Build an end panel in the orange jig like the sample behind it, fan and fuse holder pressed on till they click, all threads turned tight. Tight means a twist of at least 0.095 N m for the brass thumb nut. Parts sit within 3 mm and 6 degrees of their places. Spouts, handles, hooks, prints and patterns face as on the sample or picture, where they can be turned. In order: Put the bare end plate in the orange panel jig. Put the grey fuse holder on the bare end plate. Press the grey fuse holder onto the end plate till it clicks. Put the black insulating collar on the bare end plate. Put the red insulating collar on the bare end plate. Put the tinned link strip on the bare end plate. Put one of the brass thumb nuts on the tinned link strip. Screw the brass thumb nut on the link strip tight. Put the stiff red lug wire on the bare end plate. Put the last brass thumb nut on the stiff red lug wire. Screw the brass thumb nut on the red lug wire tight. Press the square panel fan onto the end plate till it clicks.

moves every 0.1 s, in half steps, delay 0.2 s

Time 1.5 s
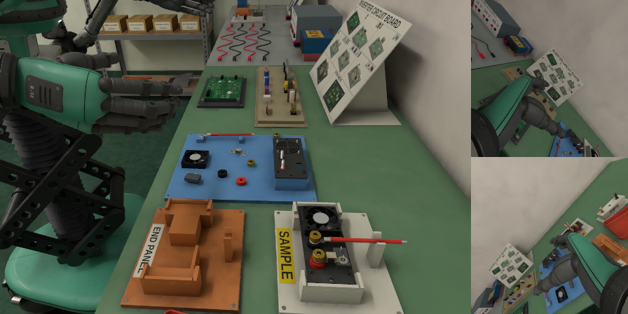C534 R466538356554519582579523443096t515488623i521606624m504606625r487607622l472604602e369570381 L468533486564521426427487433096t515512623i521394624m504394625r487393622l472396602e356574525

hold
Rm500498500
Ri498500500m500481499r500489501l500498501
Ri496500500m500456485r500458494l502476507
Ri495500500m502445462r502437467l506446496
Rm502458456r503449447l507439468
Ri498500500m502482469r502476456l505461455
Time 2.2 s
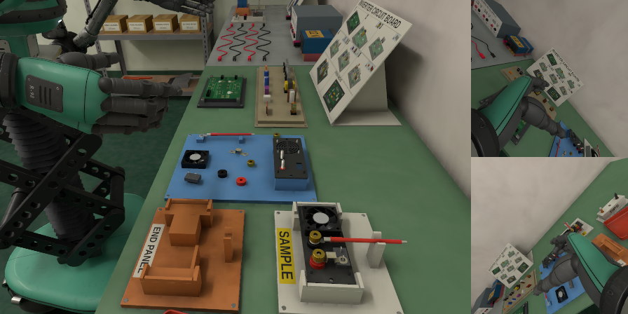C534 R466538356554519582579523443081t515488623i517606624m504562610r488563614l474577609e369570381 L468534486564521426427487433096t515512623i521394624m504394625r487393622l472396602e356574525

Rr501496479l501489465
Rm500499494l500501483
Rm500500495r500500498
R504500501498498499500r500501496l501500497
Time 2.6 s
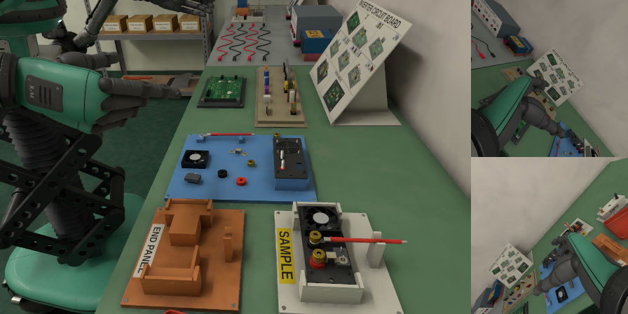C534 R466538356554519582579523443072t515488623i516605624m506544578r490539570l478539563e369570381 L468534486564521426427487433096t515512623i521394624m504394625r487393622l472396602e356574525

R518500509494494500500
R540500524485486499500r500500498
R564502539477478500500r500500499
R582508554466470500500e543482437
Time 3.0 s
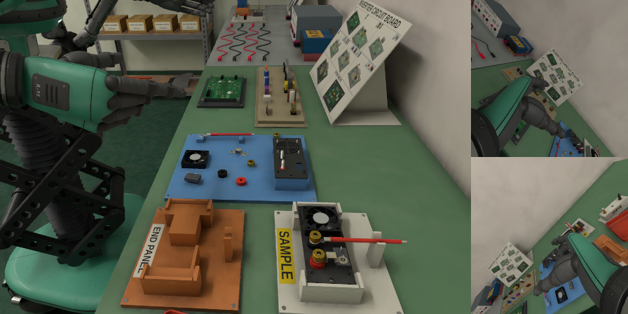C534 R469538358550522584582520446072t515488623i516605624m506544574r490540567l479539560e372570379 L468534486564521426427487433096t515512623i521394624m504394625r487393622l472396602e356574525

R592514568457464501500e549472425
R592526579448460502500e557464421
R586536583444460502500e562458425
R574546577444460502500e560454431
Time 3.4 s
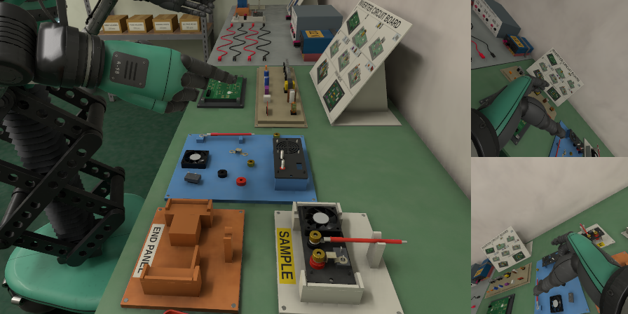C534 R486542371529546584593508463072t515488623i516605624m506544574r490540566l479539560e382565365 L468534486564521426427487433096t515512623i521394624m504394625r487393622l472396602e356574525

R557552564445464503500e555452439
R542552548452470503500e543454452
R527542531461478502500e532462465
R515528516474486501500e521474478
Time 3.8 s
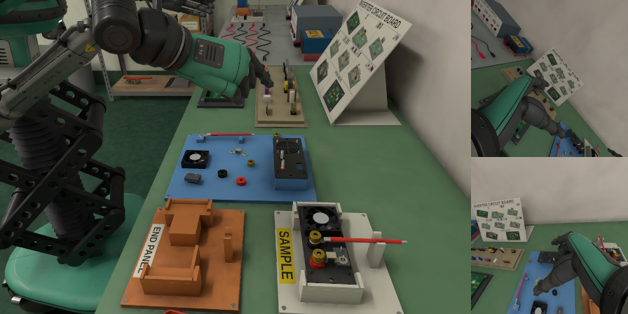C534 R497553384508575566599501487072t515488623i516605624m506544574r490540566l479539560e393555352 L468534486564521426427487433096t515512623i521394624m504394625r487393622l472396602e356574525

R506514507487494500500
R502504501
R500500500500500500500
hold
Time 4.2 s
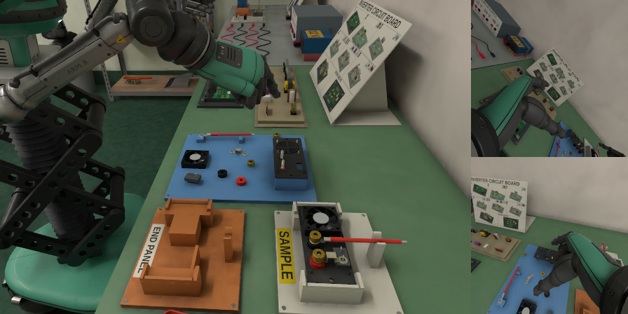C534 R499557386504582557600500494072t515488623i516605624m506544574r490540566l479539560e396552350 L468534486564521426427487433096t515512623i521394624m504394625r487393622l472396602e356574525

Rt500501500i500499500
R504504500t500506502i500494502
R511514500t500512501i500489501
R525530501t500515501i500485501
R540548502i500488500
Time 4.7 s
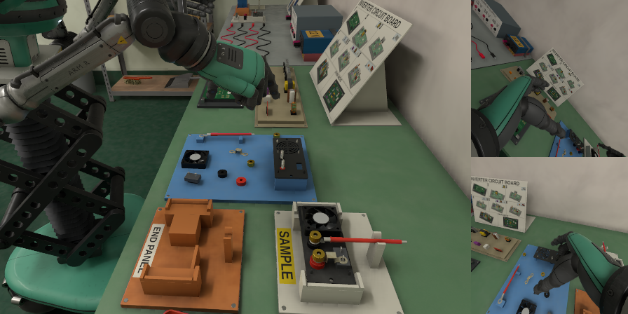C534 R500558386503582557600500494067t515491624i516602625m506544574r490540566l479539560e396552350 L468534486564521426427487433096t515512623i521394624m504394625r487393622l472396602e356574525

R553566501498500499500t500510500i500491500
R564578500t500505500
R564578500i500498500
R558572500t500511499i500489499m500500498r500500498l500500498
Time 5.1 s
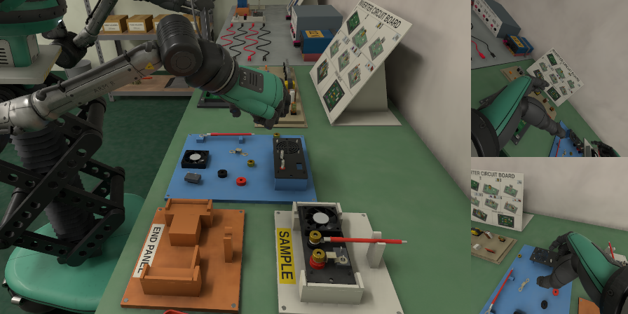C534 R510571386503582557600500494042t515507625i516585626m506544574r490540566l479539560e403553352 L468534486564521426427487433096t515512623i521394624m504394625r487393622l472396602e356574525

R542554501499500497500t500502500i500499500m501500500r500500499l500500499
R527534502
R515516501m500500501r500500501l500500501
hold
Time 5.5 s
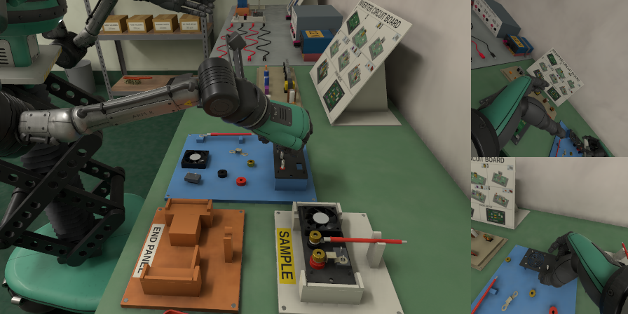C534 R520582386503583556600500495036t515512625i516582626m507544574r490540565l479539559e410554355 L468534486564521426427487433096t515512623i521394624m504394625r487393622l472396602e356574525

hold
hold
R500500500
hold
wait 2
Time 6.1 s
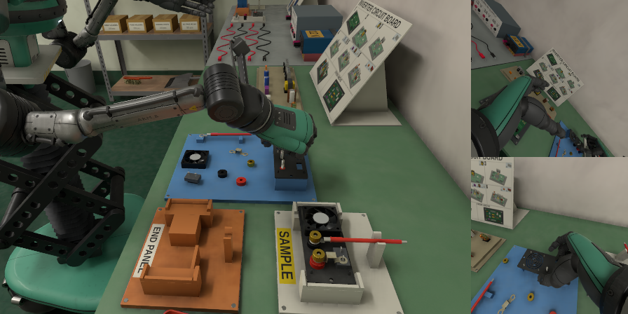C534 R521583386504583556600499494039t515510625i516584626m506544574r490540566l479539560e410554356 L468534486564521426427487433096t515512623i521394624m504394625r487393622l472396602e356574525

R502506501
R506514500
R508522501502500501500
R508528501
R504528501
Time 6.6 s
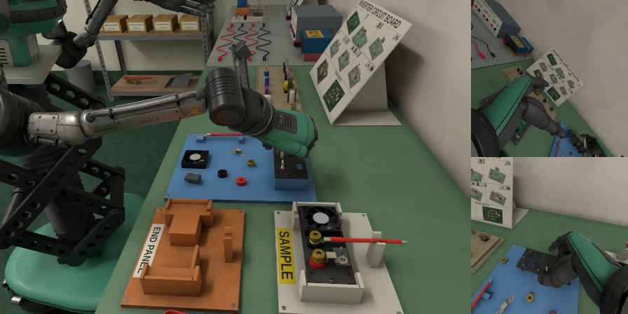C534 R522585386504582557600499494039t515510625i516584626m506544574r490540566l479539560e411555357 L468534486564521426427487433096t515512623i521394624m504394625r487393622l472396602e356574525

R502520501
R500508500
hold
hold
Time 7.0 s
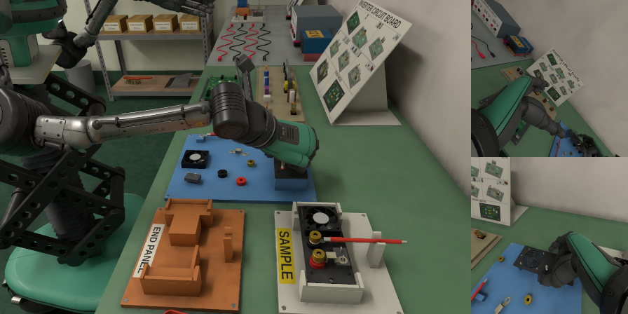C534 R522590386504582557600500494039t515510625i516584626m506544574r490540566l479539560e412556358 L468534486564521426427487433096t515512623i521394624m504394625r487393622l472396602e356574525

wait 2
Rt500505500i500496500
hold
Rt500505500i500496500
Ri500497500
Rt500506499i500493499m500500498r500501498l500500498
Rt500507499i500492499m500500497r500500497
Rt500507499m500500497r500500497l500500497
Rt500508499i500492499m500500497r500500498
Rt500508499i500493499r500501498l501501498
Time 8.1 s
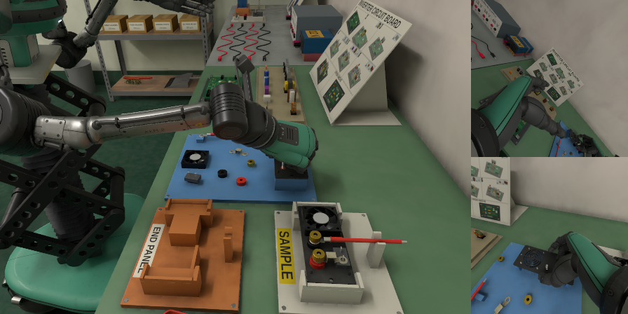C534 R522589386504582557600499494031t516515624i516578625m506544572r490540564l478539558e412556358 L468534486564521426427487433096t515512623i521394624m504394625r487393622l472396602e356574525

Rt499508499i500492499m500500498r500501498
Rt500509499i501491499m500500498r500501498l500501499
R499498497t500510499i501490499m500500498r500501498l500500499
R499488497t500511499i501489499m500500498l500500499
R495466496t500512498i501487498m500500498r500500498l500500498
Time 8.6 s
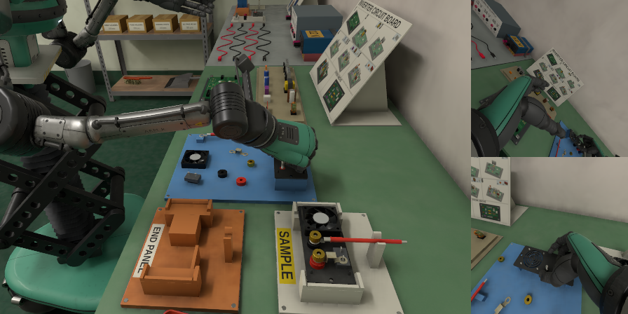C534 R522589386504582557600499494027t516518624i516576625m506544569r490541561l479540555e412556358 L468534486564521426427487433096t515512623i521394624m504394625r487393622l472396602e356574525

R492440493t501514498i501486498
R481428478
R462430458t501516497i501484497m500501498r499501499l500501499
R444448439t501517496i502483496r499501498
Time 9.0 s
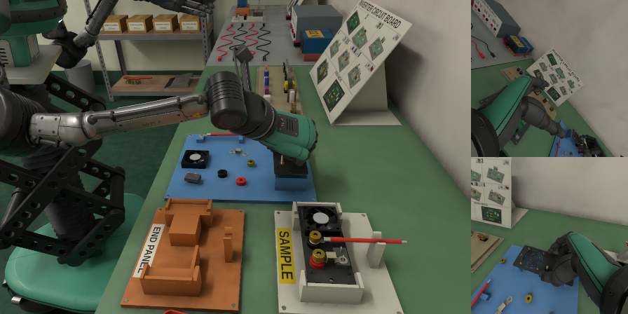C534 R521581385504582557600499494027t515518624i516576625m506544566r490541559l478540553e410553355 L468534486564521426427487433096t515512623i521394624m504394625r487393622l472396602e356574525

R432472425
R426492419t501519496i502481496m500500499l500500499
R424500416
R424500418t501520496m500500498r500501499l500500499
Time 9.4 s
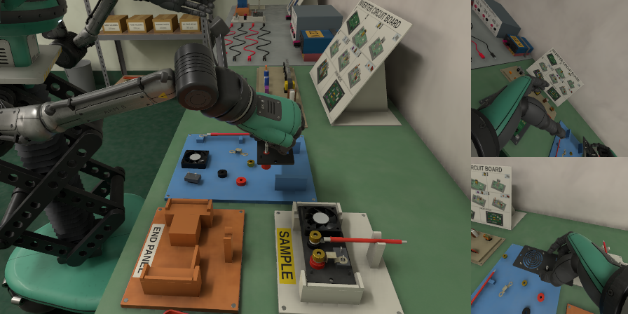C534 R509573372504582557600499494027t515518624i516575625m506545565r490542557l478541553e399551350 L468534486564521426427487433096t515512623i521394624m504394625r487393622l472396602e356574525

R424500418
R424500418
R424502416
R426510417
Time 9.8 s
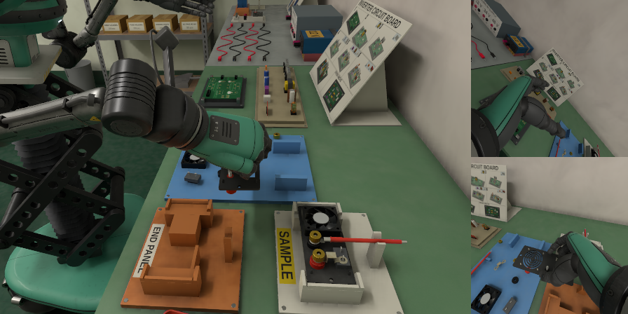C534 R496573358504582557600499494027t515518624i516575626m506545563r490543557l478541552e390552349 L468534486564521426427487433096t515512623i521394624m504394625r487393622l472396602e356574525

R429526422
R440546437
R457562456
R476560474
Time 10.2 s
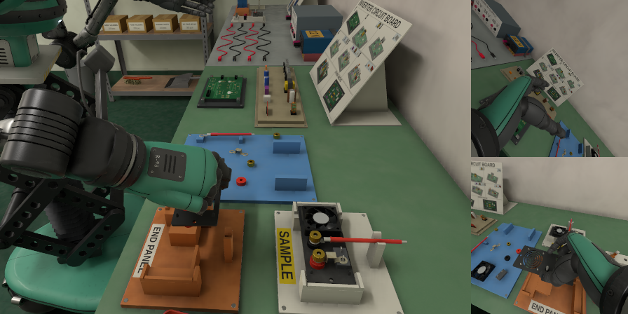C534 R480576340504582557600499494027t515518624i516575626m506545563r490543556l478541551e380553351 L468534486564521426427487433096t515512623i521394624m504394625r487393622l472396602e356574525

R488546487499500502500
R496524494
R498508499
hold
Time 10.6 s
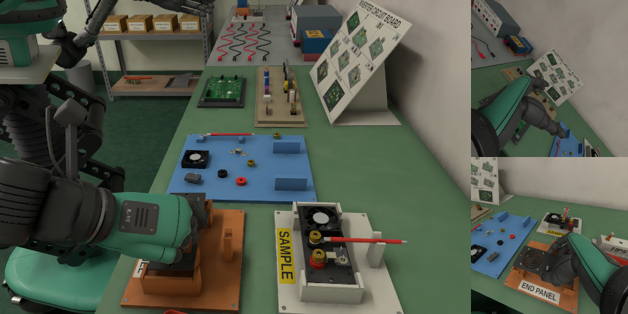C534 R475587335503582557600500494027t515518624i516575626m506545563r490543556l478541551e380554352 L468534486564521426427487433096t515512623i521394624m504394625r487393622l472396602e356574525

hold
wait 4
R500500500497502501500
R500500500493504502500
R499504502493504502500
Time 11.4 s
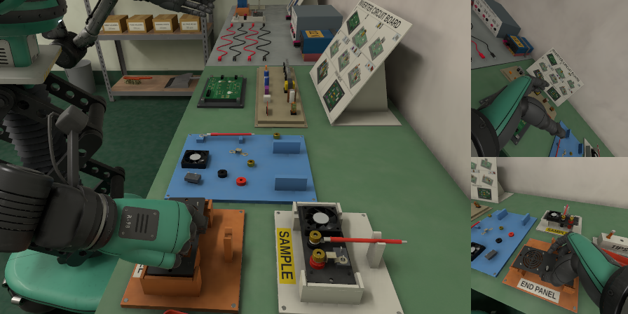C534 R475587335503582557600500494027t515518624i516575626m506545563r490543556l478541551e379554352 L468534486564521426427487433096t515512623i521394624m504394625r487393622l472396602e356574525

R499506502495502502500
R499510502
R500508500
R500506500
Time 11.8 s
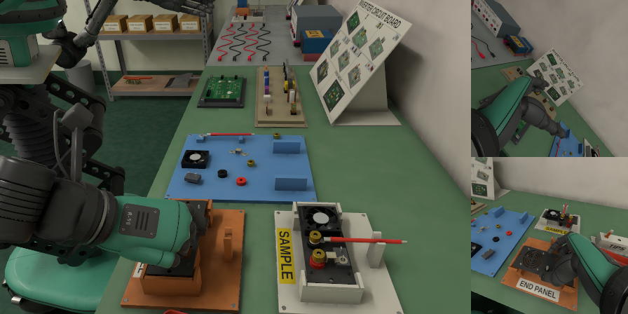C534 R475588335503585553600501492027t515518624i516575626m506545563r490543556l478541551e378554353 L468534486564521426427487433096t515512623i521394624m504394625r487393622l472396602e356574525

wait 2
Rt501517496i501483496m500500501
Rt501507499i500493499m500499505r500500502l501500501
Rt500495500i499505500m500498508r500498507l501498506
Rt500491500i499509500m500500506r500498508l501498504
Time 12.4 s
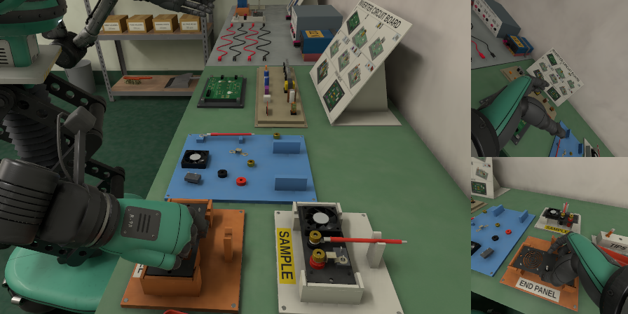C534 R475589335503585553600501492027t515518624i516575626m506545563r490543557l478541551e378555353 L468534486564521426427487433096t515512623i521394624m504394625r487393622l472396602e356574525

Rt500489500i499511500m500500506r500498506l500499503
Rt500493500i499506500m500500505r500499503l500500502
Rt500498500i500502500r500500502
hold
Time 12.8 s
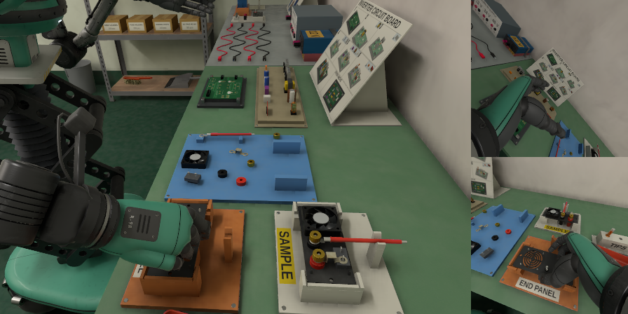C534 R475589335503585553600501492040t515509624i515585626m506544572r490540564l478539556e378555353 L468534486564521426427487433096t515512623i521394624m504394625r487393622l472396602e356574525

Rr500500501l501500502
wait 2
R500488504t500506500i500495500
R499476508498498499500t500511500i500490500
R501460522495488496500t500511500i500489500
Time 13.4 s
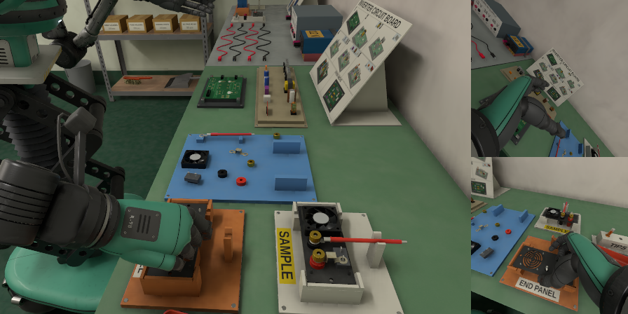C534 R475589335503585553600501492041t515509624i515585626m506543574r490540566l479539559e378555353 L468534486564521426427487433096t515512623i521394624m504394625r487393622l472396602e356574525

R499454536490474492500t500510500i500488500
R501464548485462488500t500509500
R499484553483452487500t500508500i500494500
R501496554481448487500t500503500i500495500
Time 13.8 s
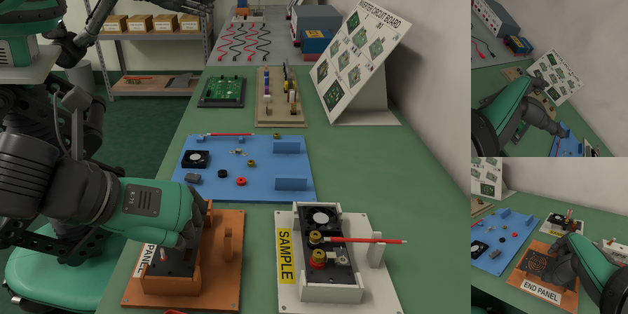C534 R475582340500587549600497504021t515521624i515572626m506543574r490540566l479539559e378553352 L468534486564521426427487433096t515512623i521394624m504394625r487393622l472396602e356574525

R501498556481448487500t500501499i500495499
R499498555481448487500t501510498i501487497m500500498r500500498l500500499
R499498555481448487500t500501500i500499500m500501500r500500499l500500501
R499496555481448487500l500500501
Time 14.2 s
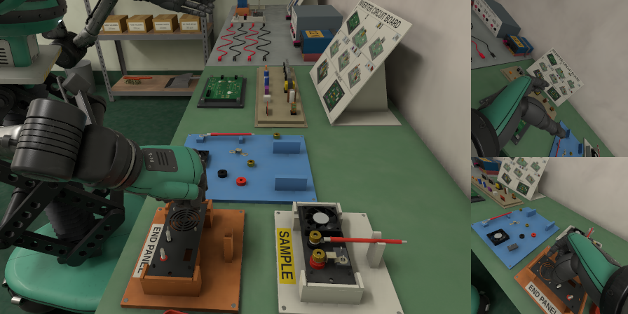C534 R475581350494593536592491539013t515527624i515565625m506543574r490540566l479539559e380552350 L468534486564521426427487433096t515512623i521394624m504394625r487393622l472396602e356574525

R498498557481448487500i499506501m500500501r500500501e514486486
R498498557481448487500
R497500554481448487500
R497500554481448487500
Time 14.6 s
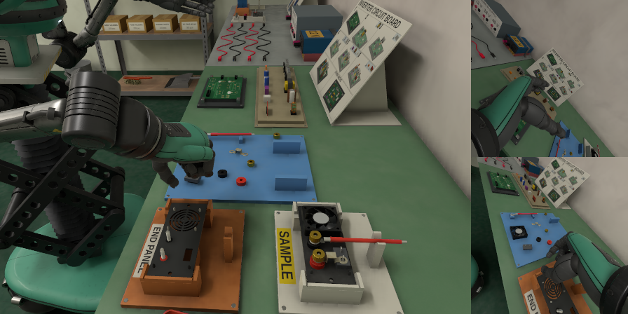C534 R474581361493598520570491571012t515528624i515565625m506544574r490540566l479539560e383550348 L468534486564521426427487433096t515512623i521394624m504394625r487393622l472396602e356574525

R497506554481450487500
R498526552485458488500
R498544546488468491500
R497546531493482495500
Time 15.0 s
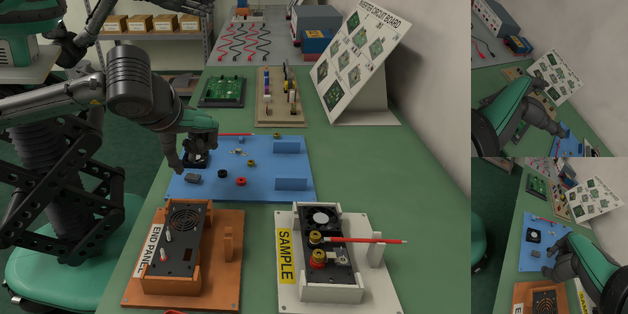C534 R474582372498600504540497592012t515528624i515565625m506544574r490540566l479539560e387548346 L468534486564521426427487433096t515512623i521394624m504394625r487393622l472396602e356574525

R498532516
R500518506
R499506502
hold
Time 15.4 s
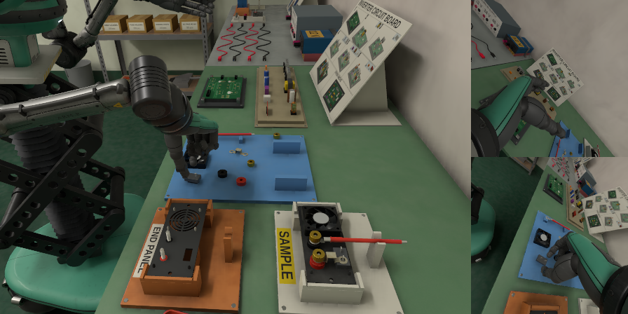C534 R474590377500600500529500596012t515528624i515565625m506544574r490540566l479539560e387549347 L468534486564521426427487433096t515512623i521394624m504394625r487393622l472396602e356574525

hold
hold
R501504503500498500500
R502510507
R503518510500496500500
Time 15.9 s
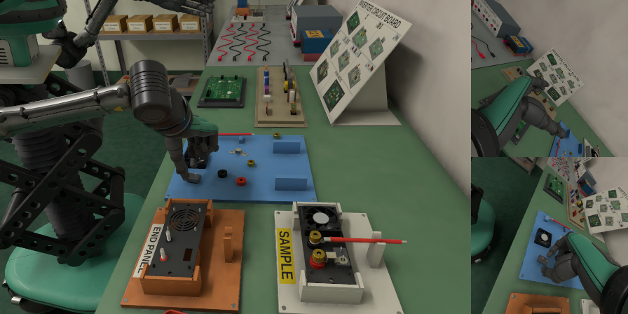C534 R474591377500600500529500596012t515528624i515565625m506544574r490540566l479539560e387549347 L468534486564521426427487433096t515512623i521394624m504394625r487393622l472396602e356574525

R503524510
R502522507
R500516504
R500508500
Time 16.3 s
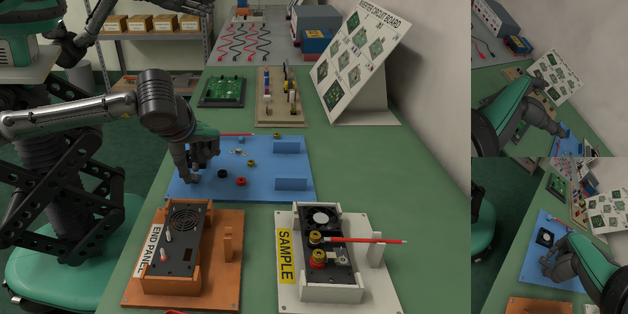C534 R474595379500600500527500596012t515528624i515565625m506544574r490540566l479539560e388550347 L468534486564521426427487433096t515512623i521394624m504394625r487393622l472396602e356574525

hold
hold
R500500500
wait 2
Rt500505500i500496500
hold
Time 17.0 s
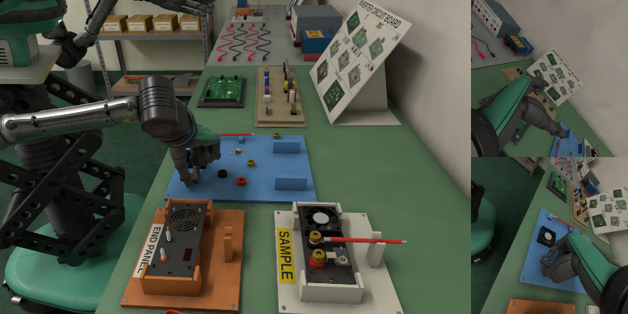C534 R474596379500600500527500596012t515528624i515565625m506544574r490540566l479539560e388550348 L468534486564521426427487433096t515512623i521394624m504394625r487393622l472396602e356574525

Rt500505500i500496500
Rt500505500i500496500
Rt501504499i501495499l500500499
Rt501512496i502488496m500500497r500500497l500500498
Rt502519492i503481492l501500497
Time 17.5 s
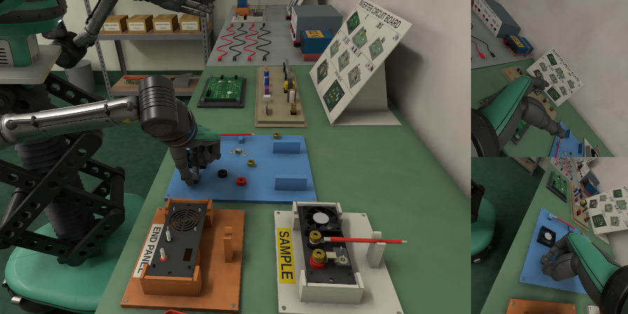C534 R474596379500600500527500596006t515532625i515562626m506543574r490540566l479539560e388550348 L468534486564521426427487433096t515512623i521394624m504394625r487393622l472396602e356574525

Rt502520492i503481492m500500497r500500497
Rt502521492i503480492m500500497r500500497l501501497
Rt502521493m500500497r500500497
Rm500500497r500500497l500500498
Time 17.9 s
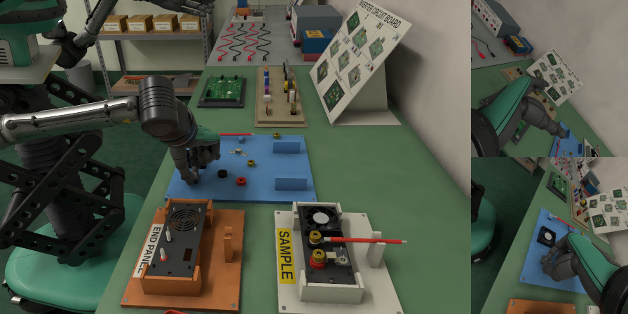C534 R474596379500600500527500596004t515533624i516560625m506544571r490540563l479539557e388550348 L468534486564521426427487433096t515512623i521394624m504394625r487393622l472396602e356574525

Rm500500497r500500497l500500498
hold
R500494500m500500497r500501497l500501498
R501484498
R501466496m500500497l500501498
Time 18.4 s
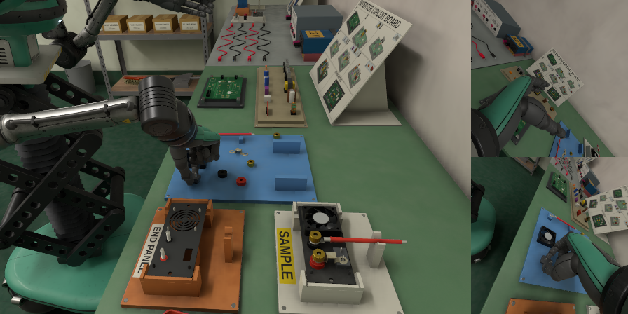C534 R474596379500600500527500596004t515533624i515560625m507544567r490540559l479540554e388550348 L468534486564521426427487433096t515512623i521394624m504394625r487393622l472396602e356574525

R500444494
R502430484502508501500m500501498r500501499
R503430465502522501500
R504446450500536500500
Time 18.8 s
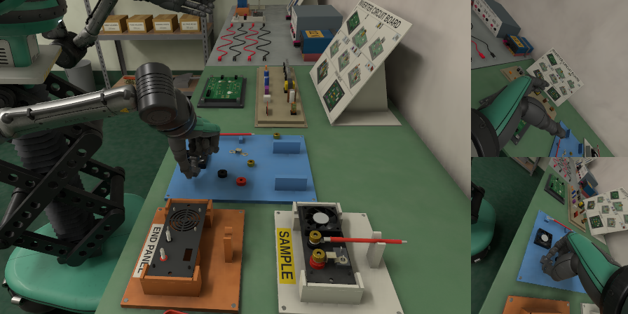C534 R474590378501600500527500596004t515533624i515560625m507544564r490541557l478541552e389549347 L468534486564521426427487433096t515512623i521394624m504394625r487393622l472396602e356574525

R505470442500546500500r499502499
R506488438500552500500
R507498436500554500500
R505500436500552500500
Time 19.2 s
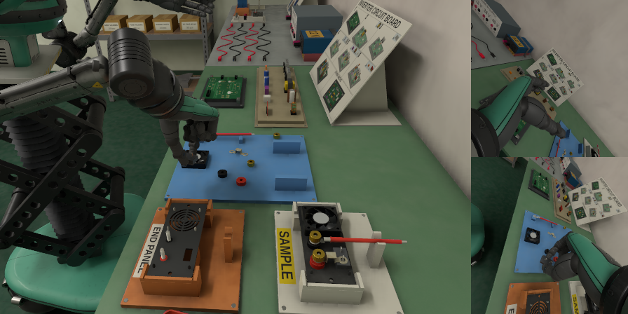C534 R475579368501600501552499586004t515533624i515560625m507545563r490543556l478541551e384549347 L468534486564521426427487433096t515512623i521394624m504394625r487393622l472396602e356574525

R505500436499552502500
R505500436497552501500
R506500438498554499500
R506498438498554499500
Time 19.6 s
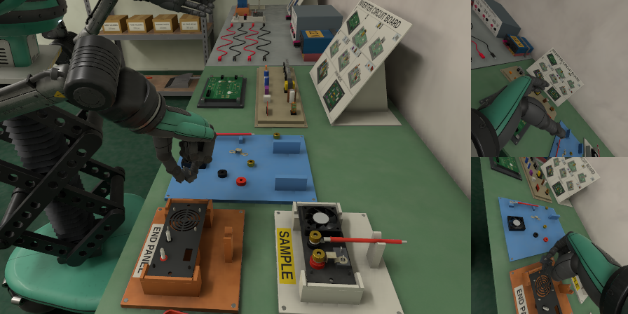C534 R476578356500600501577499564004t515533624i515560625m507545563r489543556l478541551e380550349 L468534486564521426427487433096t515512623i521394624m504394625r487393622l472396602e356574525

R506498438500552500500
R505500436500552500500
R505504436498552499500
R505516440498546499500
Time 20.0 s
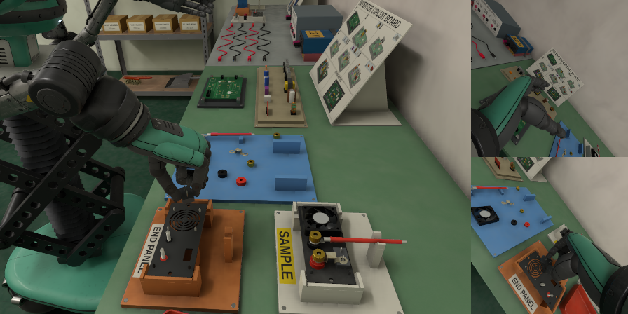C534 R478578344500600501595500531004t515533624i515560625m507545563r489543556l478541551e377552351 L468534486564521426427487433096t515512623i521394624m504394625r487393622l472396602e356574525

R505534446498536499500
R505542459499524502500e500504504
R503536475e499500502
R500520487e498500499
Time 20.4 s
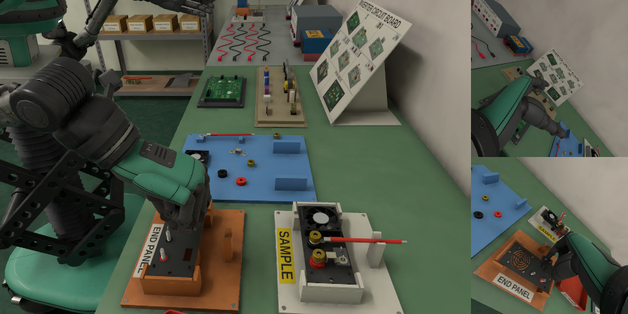C534 R479583330501600501600499497004t515533624i515560625m507545563r489543556l478541551e377554353 L468534486564521426427487433096t515512623i521394624m504394625r487393622l472396602e356574525

R499510497
hold
hold
R500498500
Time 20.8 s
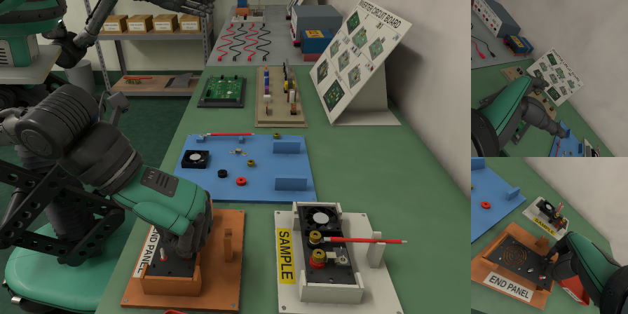C534 R479587328500600500600500495004t515533624i515560625m507545563r489543556l478541551e377554352 L468534486564521426427487433096t515512623i521394624m504394625r487393622l472396602e356575525

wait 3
R497500501
R497502501499498497500
hold
hold
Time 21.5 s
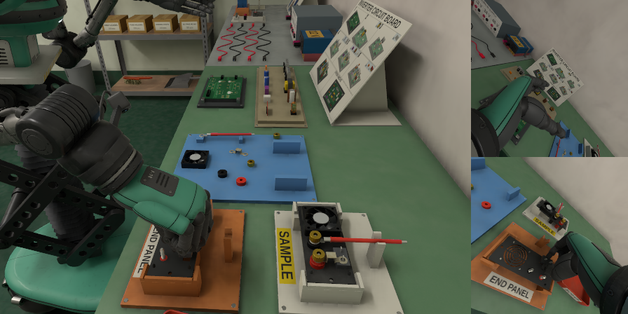C534 R479587328501600500600499495004t515533624i515560625m507545563r489543556l478541551e376554353 L468534486564521426427487433096t515512623i521394624m504394625r487393622l472396602e356575525

R500500500
R501502498
hold
R501502498
R500502500
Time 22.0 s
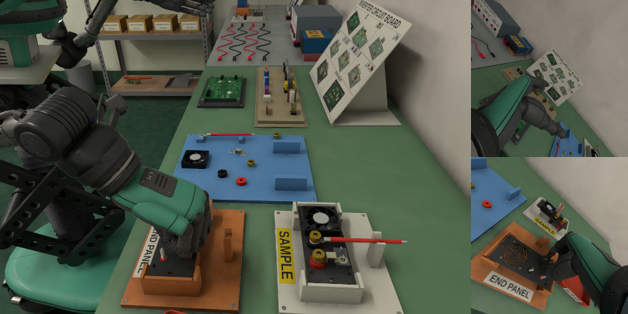C534 R479588328501600500600499496004t515533624i515560625m507545563r489543556l478541551e376554353 L468534486564521426427487433096t515512623i521394624m504394625r487393622l472396602e356575525

R500504500
R499508502
R497512501
R497516501
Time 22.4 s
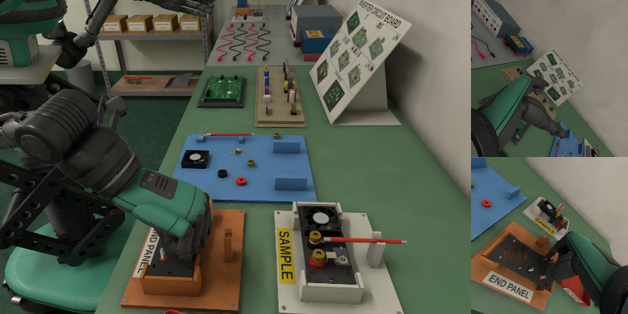C534 R479588328501600500600499496004t515533624i515560625m507545563r489543556l478541551e376555353 L468534486564521426427487433096t515512623i521394624m504394625r487393622l472396602e356575525

R498520499501500503500
R500520500501500513500
R503518499503500520500
R501518498502500507500
